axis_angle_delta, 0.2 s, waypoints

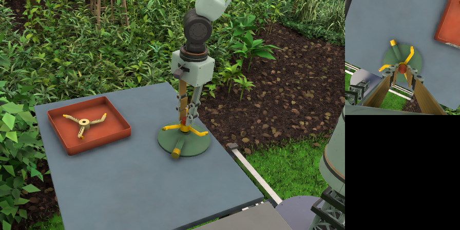R 479 527 106, 0 0 -100, 100 3 0, 28. Base. Camera -197 1253 833, 58 -56 -59, -66 -75 7

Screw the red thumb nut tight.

position: 0.1 0.0 -0.4; rotation: 0.03 0.03 -1.00 1.0; gripper: 2.0
base: 0.0 0.0 0.0
